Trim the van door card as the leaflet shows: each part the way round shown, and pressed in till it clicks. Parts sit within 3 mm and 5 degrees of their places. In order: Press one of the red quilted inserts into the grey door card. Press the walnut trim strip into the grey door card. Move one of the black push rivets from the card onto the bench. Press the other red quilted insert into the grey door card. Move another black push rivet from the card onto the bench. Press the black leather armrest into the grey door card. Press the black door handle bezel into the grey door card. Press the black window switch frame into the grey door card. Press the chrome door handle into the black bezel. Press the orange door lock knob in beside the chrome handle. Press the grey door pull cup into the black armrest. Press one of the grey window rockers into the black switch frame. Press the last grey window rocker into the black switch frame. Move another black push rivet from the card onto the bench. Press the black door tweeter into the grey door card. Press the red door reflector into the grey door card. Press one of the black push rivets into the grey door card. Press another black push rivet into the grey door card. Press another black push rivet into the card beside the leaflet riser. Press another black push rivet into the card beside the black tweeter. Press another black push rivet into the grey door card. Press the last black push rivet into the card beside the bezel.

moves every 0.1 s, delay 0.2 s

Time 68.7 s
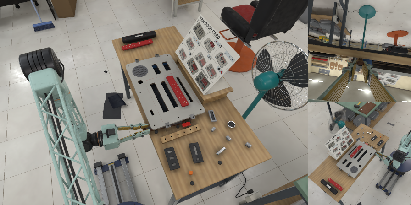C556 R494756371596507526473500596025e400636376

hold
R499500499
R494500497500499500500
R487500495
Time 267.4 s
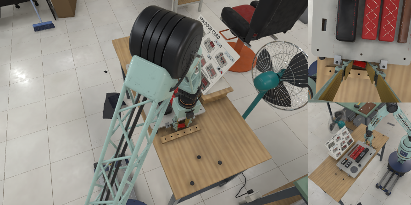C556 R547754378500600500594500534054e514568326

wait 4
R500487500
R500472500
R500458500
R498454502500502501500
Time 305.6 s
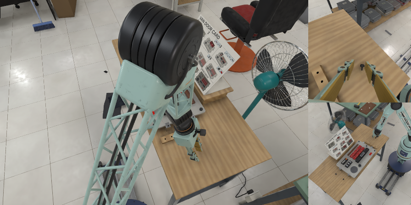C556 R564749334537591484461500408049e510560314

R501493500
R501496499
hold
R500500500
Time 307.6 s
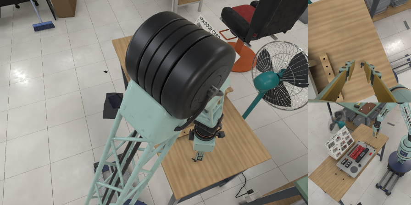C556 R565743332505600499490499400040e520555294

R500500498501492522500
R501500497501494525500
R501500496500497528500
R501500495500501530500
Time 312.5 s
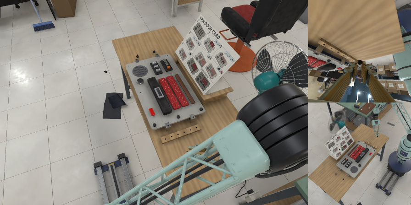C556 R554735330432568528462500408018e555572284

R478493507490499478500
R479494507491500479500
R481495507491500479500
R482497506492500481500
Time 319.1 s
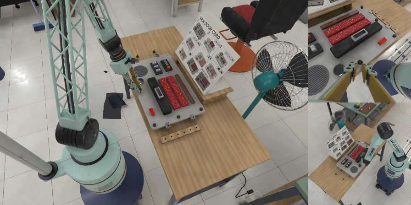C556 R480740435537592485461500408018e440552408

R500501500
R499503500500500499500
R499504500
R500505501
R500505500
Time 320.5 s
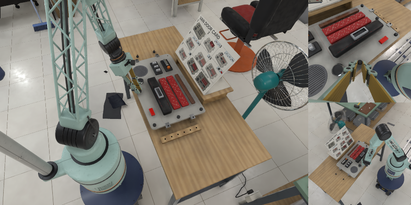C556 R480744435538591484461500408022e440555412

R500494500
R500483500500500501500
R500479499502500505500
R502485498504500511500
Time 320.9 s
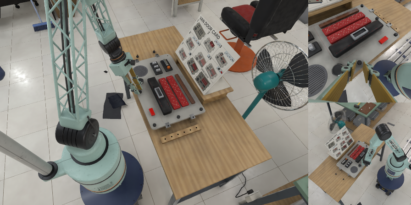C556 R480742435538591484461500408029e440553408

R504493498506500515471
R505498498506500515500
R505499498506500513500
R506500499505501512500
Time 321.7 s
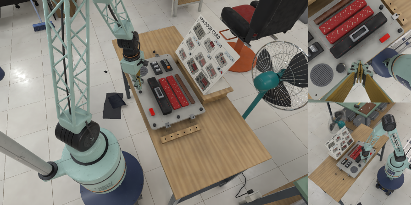C556 R483736434505600498460500408000e453547389

hold
hold
hold
R500504500
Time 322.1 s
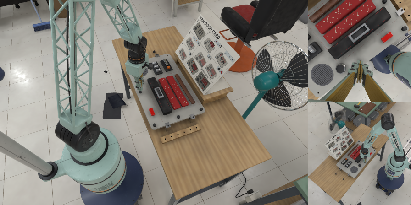C556 R484738434500600500460500408000e456547389

R500509500
R500509500
R500506500
R500506500
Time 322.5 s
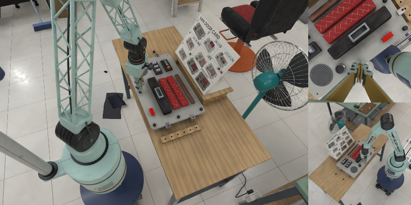C556 R484740434500600500460500408000e458549392

R500507500
R500506500
R500505500
hold
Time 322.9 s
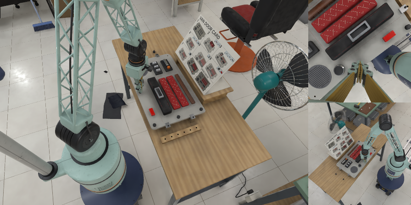C556 R484743434500600500460500408000e459550394

hold
R499492505500497500500
R498482512500493500500
R496481523499485498500
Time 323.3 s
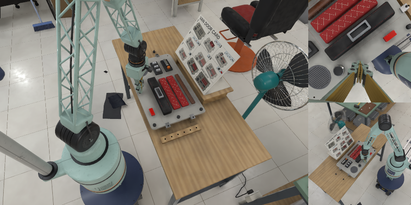C556 R484743434500600500461500408000e458549394

R496489533499476497500
R495495537499471496500
R495498536500470496500
R494500534501470496500
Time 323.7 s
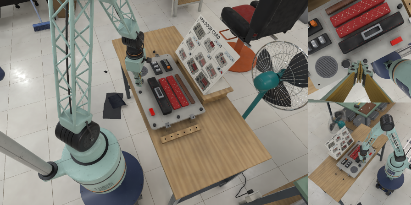C556 R482736445504600499488500401000e452549396

R495500533502469497500
R496500531502470497500
R497500530503470497500
R495500530504470497500
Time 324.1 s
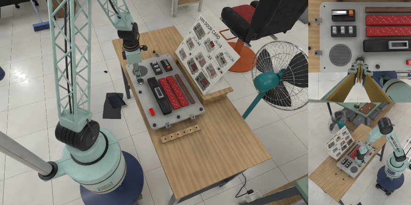C556 R480736460509600502533499406000e449551402

R495499529504470497500
R496500528504470497500
R496500527505470498500
R497500524505473499500
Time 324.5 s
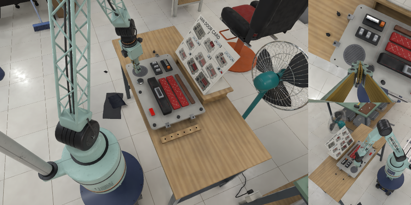C556 R478736474511599511576498435000e448552406

R497500522504477499500
R497500520504479499500
R497500518504480500500
R498500517504481500500
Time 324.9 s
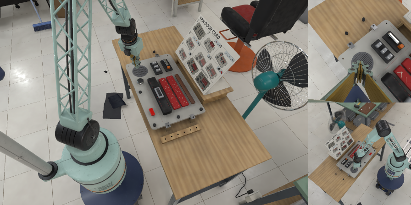C556 R476736483508598518593499464000e449554408

R497499518504482500500
R497499518504482501500
R497500517503481501500
R497500517503481501500
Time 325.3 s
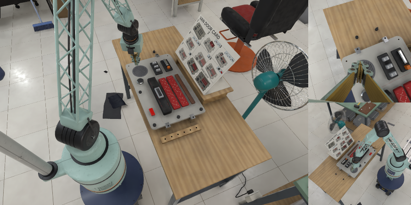C556 R475736491503597524600499492000e451555410

R497499519504481501500
R497499520504479501500
R496500523504477501500
R496500526504474502500
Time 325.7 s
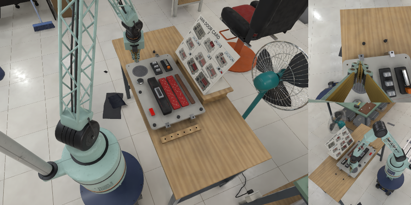C556 R474736500493596528597499525000e454558414

R496500530504471503500
R495501532504470504500
R494503533504470504500
R495505535504470504500
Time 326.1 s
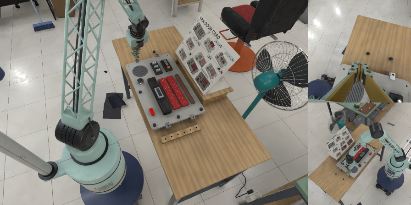C556 R471736512479594526578500563000e460564423

R495509535504471504500
R495516530503477504500
R495520524503484504500
R497521515503492502500
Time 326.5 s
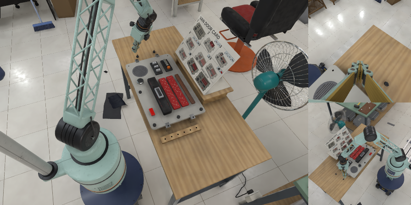C556 R469739525467593518549501587000e466577437

R500518505502498501500
R500510500
hold
hold
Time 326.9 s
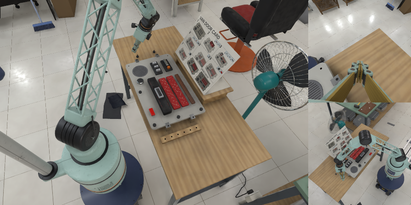C556 R469747531462591515538501592000e469584444

hold
R501504500
R501508500
R502509500
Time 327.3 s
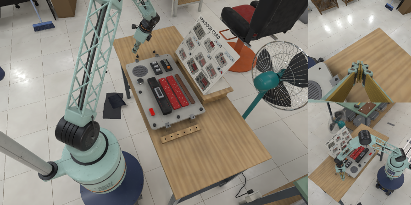C556 R468747531462591516539500592000e469584444

R503507500
R505504498
R507502497
R508499496
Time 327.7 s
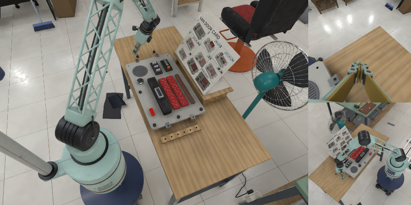C556 R470751531462591516539500592000e471585445

R509500496
R508500496
R508501497
R508501497
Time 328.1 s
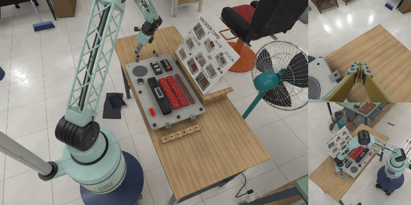C556 R473751529462591516539500592000e473585444

R508503497
R507504497
R506505497
R504503498
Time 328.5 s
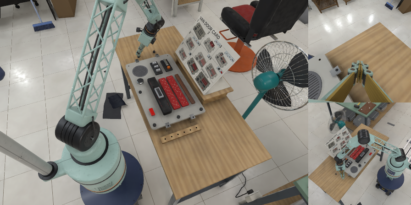C556 R477752528462591516539500592000e475586444

hold
hold
hold
R499498500500500500534
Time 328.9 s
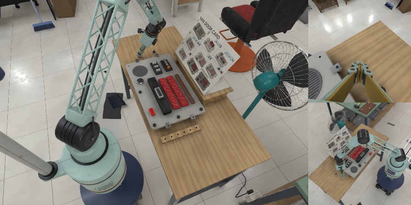C556 R478752527462591516539500592000e476586444

R498495501
R498492501
R499492501
R499492500
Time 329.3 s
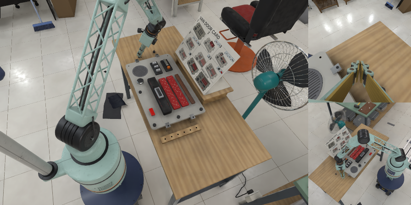C556 R477751527462591516539500592015e475585443

R499492501
R499491501
R499492501
hold
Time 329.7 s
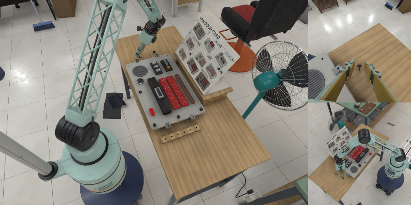C556 R477747528463591516539500592040e474583441

R499499500
hold
R500500499
hold
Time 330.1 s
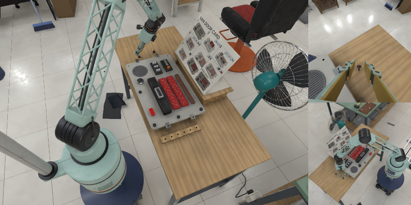C556 R477746528462591516539500592040e473583441

hold
hold
hold
hold
hold
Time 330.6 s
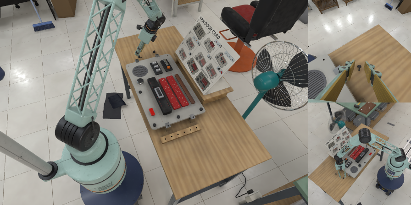C556 R477746528462591516539500592040e473583441

hold
hold
R499497500498500495500
R498494501495500490500
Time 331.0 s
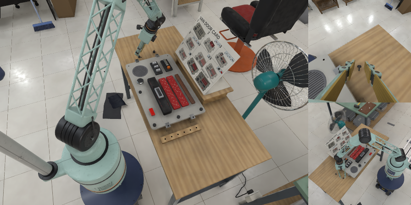C556 R477746528462591516539500592040e473583441

R497494501493500484500
R499497501492499480500
R497497501491499478500
R498498502490499476500
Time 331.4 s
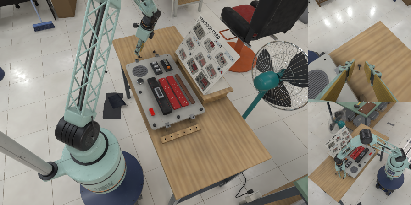C556 R476744527477597509539500592040e463579441

R498499502490499475500
R498498502490499475500
R498499501490499474500
R498499502489499473500
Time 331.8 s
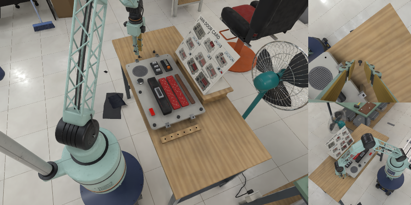C556 R476743528509599496538500593040e447580447

R498499502489499472500
R499500503489499472500
R498499502490498472500
R497499502490498472500
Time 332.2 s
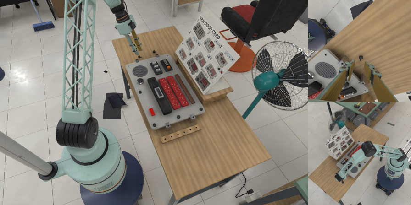C556 R475743528544588482537501593040e430590459

R497499501490499472500
R497501503490499473500
R497501502491499476500
R497502501493499480500
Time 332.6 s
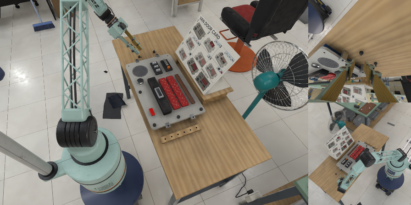C556 R474742529572563472536500593040e416606472

R498505501495499486500
R499508501497499492500
R499506500
hold
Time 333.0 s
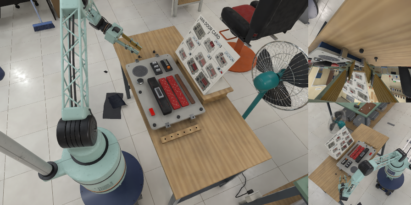C556 R473744529585543469535500594040e409619479

R500500500500500499500
hold
R500502500
R499510501500499500500
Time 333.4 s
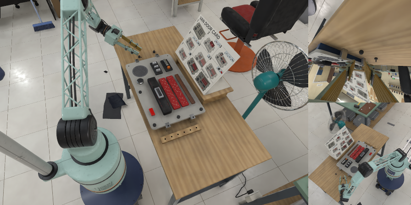C556 R473745529586541469534500594040e409621480

R498519501
R498522501
R500520500
R500515500
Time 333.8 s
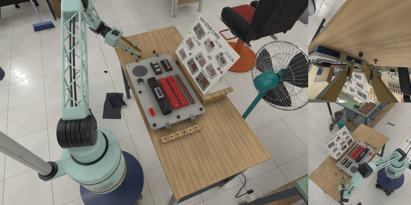C556 R473752529586540469534500594040e408625482

R500509500
R500505500
hold
hold
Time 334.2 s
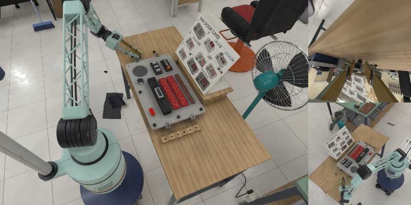C556 R473756530586540469534500594040e408629484

hold
R500500500500500500468
hold
hold
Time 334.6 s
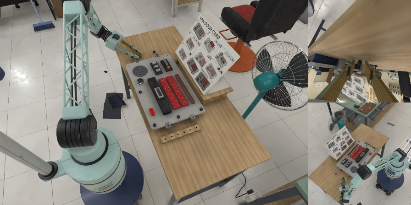C556 R473756529586540469534500594040e408629484

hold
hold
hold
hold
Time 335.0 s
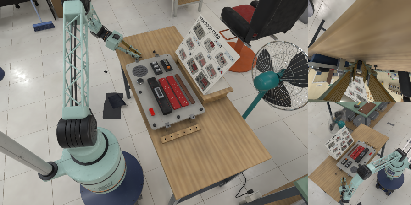C556 R473756530586540469534500594018e408629484

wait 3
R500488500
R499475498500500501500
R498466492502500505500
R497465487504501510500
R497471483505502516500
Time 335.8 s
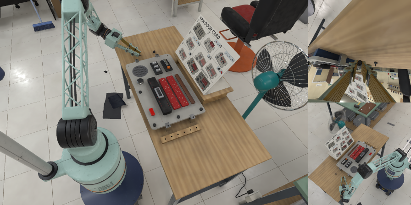C556 R472748528586543471533500594019e408620479

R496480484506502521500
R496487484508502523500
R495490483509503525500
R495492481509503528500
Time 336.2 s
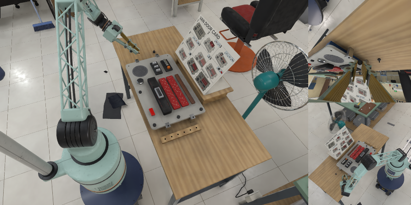C556 R471738521572565475533499594018e415595463

R495493481510502529500
R494494480511502530500
R494496480511502530500
R495497481510502529500
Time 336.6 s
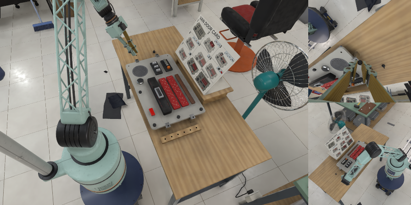C556 R468735512542590485536499593018e429574443

R496497482509502527500
R496498484509501525500
R496499484508501523500
R497500484508501522500
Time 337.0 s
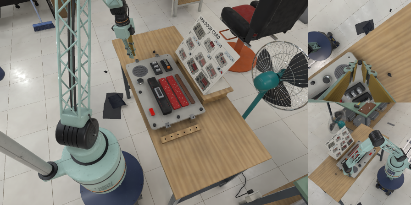C556 R466734504506600498537499593018e443564427

R496501484508501521500
R496503483508501521500
R496506482508501519500
R497510484507501517500
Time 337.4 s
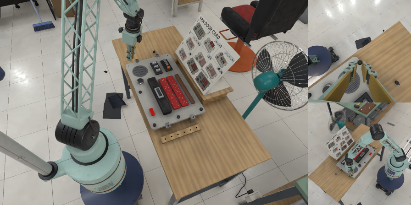C556 R464735496474596511539500592018e456561419

R498514491
R500515497501500504500
R500510500
hold
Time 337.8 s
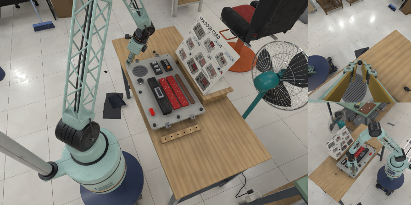C556 R463740492463591516540500592018e465564420

hold
hold
hold
R501502500
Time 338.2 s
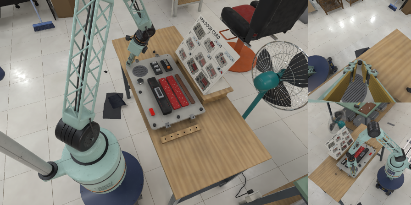C556 R463740492463591516539500592018e465564420

R502504500
R501505500
R500506500
R500506500
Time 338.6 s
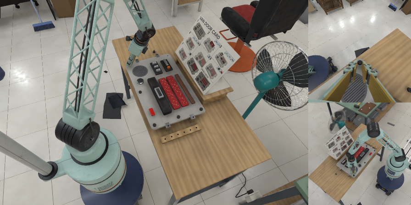C556 R464742492463591516539500592018e466565421

R500505500
R500503500
hold
hold
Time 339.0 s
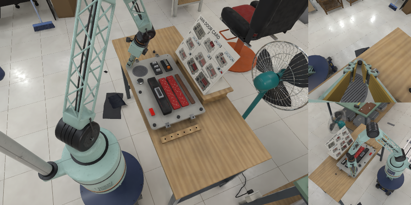C556 R464744492463591516539500592018e467566423

R500499500500499500515
R500499500500499500511
R500500501
hold
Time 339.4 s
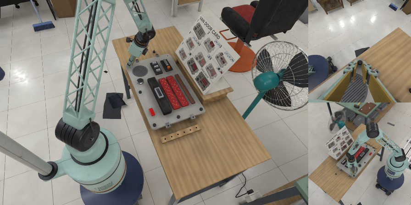C556 R464744492463591516539500592022e467566423

hold
R500493499
R500482499499500499500
R499479499497500494500
